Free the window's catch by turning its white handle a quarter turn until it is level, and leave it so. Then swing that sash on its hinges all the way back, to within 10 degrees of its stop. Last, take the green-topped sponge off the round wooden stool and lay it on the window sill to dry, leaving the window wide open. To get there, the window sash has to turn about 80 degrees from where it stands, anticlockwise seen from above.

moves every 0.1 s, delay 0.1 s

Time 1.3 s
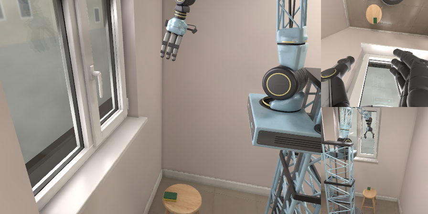C524 R513562560475596511478505403103t500431676i530558678m500558678r470558678e615450489

R456526462503499512500t500509500i500489500m500489500r500489500
R455526461503499513500t500510500i500489500m500489500r500489500
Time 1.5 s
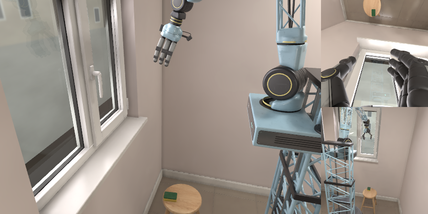C524 R503567552468594512479506402091t500436676i530551678m500551678r470551678e613450489

R455526460503499515500t500511500i500489500m500489500r500489500
R456525460503499515500t500511500i500488500m500488500r500488500
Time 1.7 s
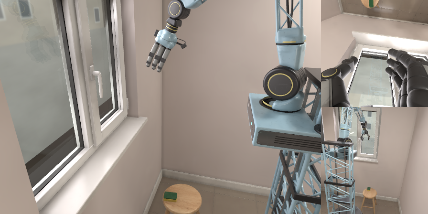C524 R494573545460590514479506402080t500441676i530544678m500544678r470544678e611450489

R463521466503499514500t500510500i500488500m500488500r500488500
R471516474502499512500t500511500i500489500m500489500r500489500
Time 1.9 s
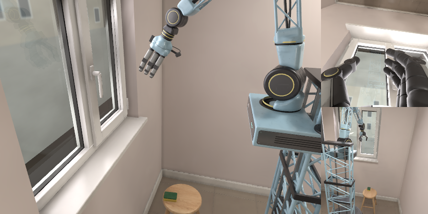C524 R485578537451586516479506402067t500448676i530537678m500537678r470537678e607451490

R478512480502499510500t500511500i500495500m500495500r500495500
R481511482502500509500t500512500i500496500m500496500r500496500
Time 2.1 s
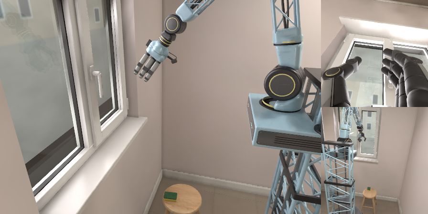C524 R480580532445582517479505402054t500453676i530531678m500531678r470531678e604452490

R480512482502500508500t500512500
R479511482501500509500t500501500i500499500m500499500r500499500
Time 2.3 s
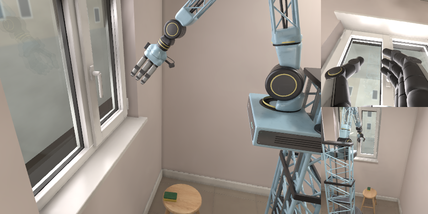C524 R476583528440578518478505403046t500460676i530529678m500529678r470529678e601452490

R479511483501500510500t500507498i500495499m500495499r500495499
R481511484502500510500t500502500i500499500m500499500r500499500
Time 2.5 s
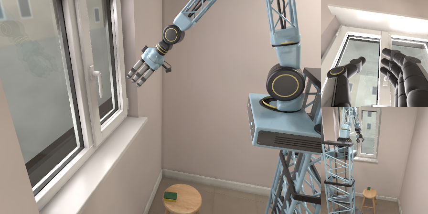C524 R471585525435574518478505403043t500463676i530529678m500529678r470529678e597453490

R480512483502500511500t500505500i500501500m500501500r500501500e477507502
R475514480503500514500t500504500e470511508
